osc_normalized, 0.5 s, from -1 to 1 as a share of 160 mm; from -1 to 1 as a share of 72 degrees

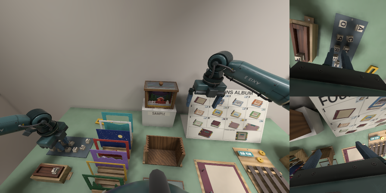R 517 -219 251, 0 0 -100, 0 -100 0, 110. L 350 449 63, 1 1 -100, 100 2 1, 24. Base. Camera 115 9 593, 79 8 -61, 10 -99 0

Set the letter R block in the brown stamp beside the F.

[0.000, 0.000, 0.000, 0.000, 0.000, 0.000, -1.00, -0.015, -0.001, -0.160, 0.000, 0.001, 0.007, 0.83, 0.000, 0.000, 0.000]
